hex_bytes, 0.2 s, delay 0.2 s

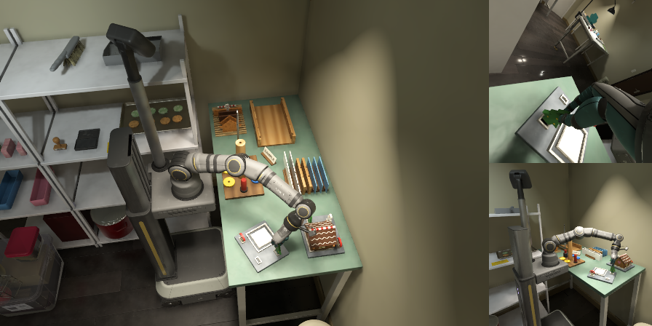R 122 1302 659, -6 99 9, -85 0 -52, 0, tips 15 31 105, 14 47 106, 6 37 55. Base. Camera 2243, -1 77 64, 100 1 0

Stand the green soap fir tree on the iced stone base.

800800800800800800FFF800800800800800800800800800800800800
